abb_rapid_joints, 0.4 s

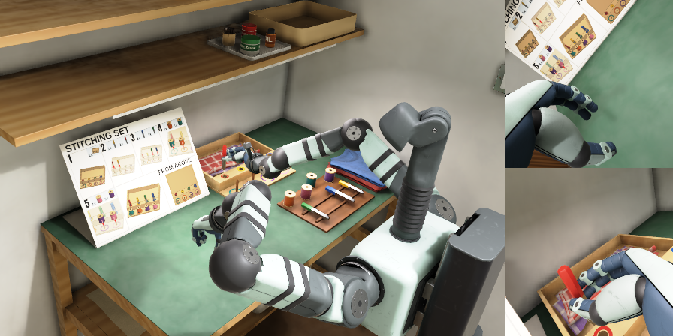R joints 123 3 32 79 37 32 77, 738 -121 120, 83 44 -35, 47 -88 0, 7, tips 12 28 104, 20 47 105, 5 49 105, -8 36 47. L joints 154 54 54 130 70 -4 -18, 437 241 130, 0 0 -100, -100 -1 0, 40, tips 12 -14 104, 20 -66 105, 6 -66 105, -8 -34 56. Torso joints 564. Base. Camera -282 959 976, 55 -66 -51, -74 -67 7
T_ROB_R: MoveAbsJ [123.1,3.3,31.5,79.5,37.2,32.2,76.8], vmax, fine, tool0;
T_ROB_R: g_MoveTo 7.0;
T_ROB_R: Set_thumb [12.2,28.4,104.4];
T_ROB_R: Set_index [20.4,47.4,104.9];
T_ROB_R: Set_middle [4.9,48.5,104.7];
T_ROB_R: Set_ring [-8.3,36.1,46.8];
T_ROB_L: MoveAbsJ [154.2,54.2,54.5,130.2,70.4,-3.5,-17.9], vmax, fine, tool0;
T_ROB_L: g_MoveTo 39.5;
T_ROB_L: Set_thumb [12.1,-13.7,104.3];
T_ROB_L: Set_index [20.0,-65.8,105.0];
T_ROB_L: Set_middle [5.5,-65.8,105.1];
T_ROB_L: Set_ring [-8.2,-34.2,55.8];
Set_torso [563.6];
Set_base [0.0,0.0,0.0];

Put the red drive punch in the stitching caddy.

T_ROB_R: MoveAbsJ [118.8,3.6,30.6,79.2,35.2,35.9,78.2], vmax, fine, tool0;
T_ROB_R: g_MoveTo 0.0;
T_ROB_R: Set_thumb [14.3,41.4,100.4];
T_ROB_R: Set_index [18.4,41.5,102.9];
T_ROB_R: Set_middle [4.9,43.5,102.7];
T_ROB_R: Set_ring [-8.3,35.8,47.4];
T_ROB_L: MoveAbsJ [154.2,54.1,54.5,130.1,70.3,-3.5,-18.0], vmax, fine, tool0;
T_ROB_L: g_MoveTo 39.7;
T_ROB_L: Set_thumb [12.2,-13.4,104.3];
T_ROB_L: Set_index [19.9,-65.8,105.0];
T_ROB_L: Set_middle [5.5,-65.8,105.0];
T_ROB_L: Set_ring [-8.2,-34.2,55.9];
Set_base [0.2,-0.1,0.0];
